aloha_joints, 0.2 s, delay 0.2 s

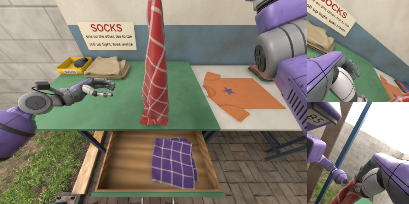R joints 122 15 -34 62 123 -102 -35, 468 -9 1297, -23 42 -88, -26 85 47, 0, tips 15 48 121, 22 55 125, 4 54 125, -13 49 122. L joints 34 60 -10 114 102 -30 38, 508 182 994, 10 -95 -31, -99 -11 1, 46, tips 15 -16 125, 21 -77 126, 4 -77 125, -13 -78 122. Torso joints 404. Base. Head 0 48. Camera 174 0 1282, 67 0 -74, 0 -100 0
[0.593, 1.054, -0.175, 1.986, 1.781, -0.530, 0.660, 0.48, 0.015, -0.016, 0.125, 0.021, -0.077, 0.126, 0.004, -0.077, 0.125, -0.013, -0.078, 0.122, 2.124, 0.269, -0.589, 1.081, 2.149, -1.783, -0.608, 0.00, 0.015, 0.048, 0.121, 0.022, 0.055, 0.125, 0.004, 0.054, 0.125, -0.013, 0.049, 0.122, 0.404, 0.000, 0.000, 0.000, -0.001, 0.837]

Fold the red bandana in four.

[0.873, 0.874, -0.262, 1.704, 1.987, -0.905, 0.362, 0.46, 0.015, -0.016, 0.125, 0.021, -0.077, 0.126, 0.004, -0.077, 0.125, -0.013, -0.077, 0.122, 2.123, 0.269, -0.589, 1.082, 2.149, -1.783, -0.607, 0.00, 0.018, 0.066, 0.112, 0.020, 0.039, 0.119, 0.005, 0.047, 0.121, -0.013, 0.049, 0.122, 0.404, 0.000, 0.000, 0.000, -0.001, 0.835]
